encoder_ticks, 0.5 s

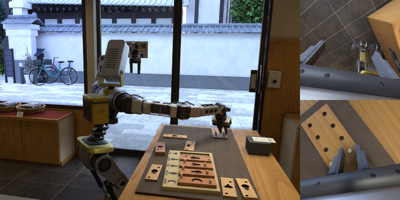R joints 84 47 -86 50 -81 58 -24, 655 -392 881, 48 20 -85, 38 -92 0, 26. L joints -26 142 40 59 130 -113 7, 432 377 1220, 0 0 -100, 0 -100 0, 110. Torso joints 341. Base. Camera -669 -1504 1403, 55 82 -19, 83 -55 2
3004,2585,1072,2615,1129,2705,1780,26,1750,3666,2507,2714,3529,766,2131,110,341,0,0,2048

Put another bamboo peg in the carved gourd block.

3012,2586,1073,2619,1127,2713,1784,0,1750,3666,2507,2715,3529,766,2131,110,341,0,0,2048
